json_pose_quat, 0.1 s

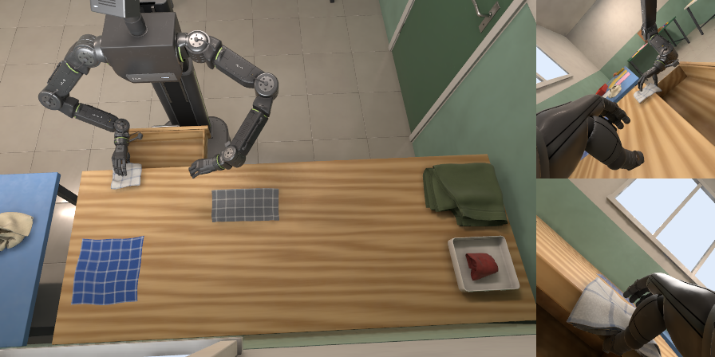R 404 -181 789, 70 4 -72, 72 3 70, 63, tips 13 2 105, 18 77 105, 3 78 105, -11 76 102, -23 75 92. L 478 178 915, 1 -34 -94, -3 94 -34, 43, tips 12 -11 105, 18 -67 106, 3 -67 105, -11 -68 103, -23 -69 92. Base. Camera 1063 432 2217, -38 2 -92, 5 100 0
{"right": {"position": [0.404, -0.181, 0.789], "rotation": [0.259, 0.639, 0.671, 0.273], "gripper": 0.063, "thumb": [0.013, 0.002, 0.105], "index": [0.018, 0.077, 0.105], "middle": [0.003, 0.078, 0.105], "ring": [-0.011, 0.076, 0.102], "little": [-0.023, 0.075, 0.092]}, "left": {"position": [0.478, 0.178, 0.915], "rotation": [0.003, -0.017, 0.985, -0.174], "gripper": 0.043, "thumb": [0.012, -0.011, 0.105], "index": [0.018, -0.067, 0.106], "middle": [0.003, -0.067, 0.105], "ring": [-0.011, -0.068, 0.103], "little": [-0.023, -0.069, 0.092]}, "base": [0.000, 0.000, 0.000]}

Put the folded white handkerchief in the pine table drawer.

{"right": {"position": [0.402, -0.181, 0.799], "rotation": [0.253, 0.642, 0.673, 0.269], "gripper": 0.058, "thumb": [0.013, 0.004, 0.105], "index": [0.018, 0.074, 0.105], "middle": [0.003, 0.073, 0.105], "ring": [-0.011, 0.074, 0.102], "little": [-0.023, 0.076, 0.091]}, "left": {"thumb": [0.012, -0.012, 0.105], "ring": [-0.011, -0.067, 0.103]}}
